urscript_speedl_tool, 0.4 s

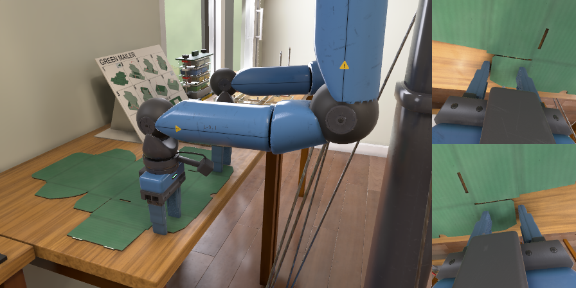R 16 424 945, -3 100 -6, 38 7 92, 51. L -100 424 665, 3 100 7, 37 -7 92, 51. Base. Camera 439, 0 36 93, 100 0 0

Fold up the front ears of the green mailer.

speedl(in_tool([-0.001, -0.017, -0.005, 0.00, 0.00, 0.00]), a=5) # right
rq_move(118) # right
speedl(in_tool([0.000, 0.016, -0.003, 0.00, 0.00, 0.00]), a=5) # left
rq_move(119) # left
set_base([0.000, 0.000, 0.000])
